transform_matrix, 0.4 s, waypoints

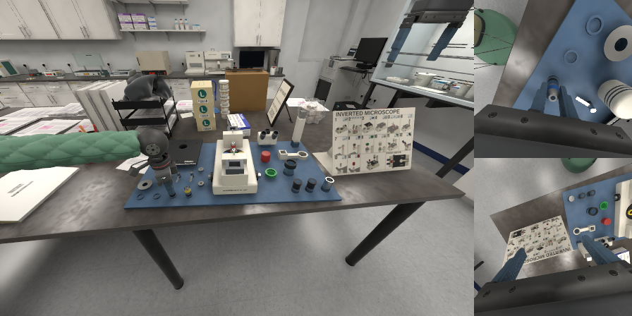R 678 -527 1377, 0 0 -100, 0 100 0, 110. L 579 249 947, 0 0 -100, 93 37 0, 23. Base. Head -1 36. Camera 148 -3 1415, 80 -2 -60, -3 -100 0
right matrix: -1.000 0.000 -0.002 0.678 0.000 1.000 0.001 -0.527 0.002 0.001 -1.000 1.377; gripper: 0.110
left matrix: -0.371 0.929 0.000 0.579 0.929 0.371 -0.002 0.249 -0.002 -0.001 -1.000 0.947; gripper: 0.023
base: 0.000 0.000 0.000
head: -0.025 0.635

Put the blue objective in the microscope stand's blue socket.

right matrix: -1.000 -0.001 -0.001 0.677 -0.001 1.000 0.001 -0.527 0.001 0.001 -1.000 1.378
left matrix: -0.604 0.797 -0.001 0.598 0.797 0.604 -0.002 0.226 -0.001 -0.002 -1.000 0.984; gripper: 0.001
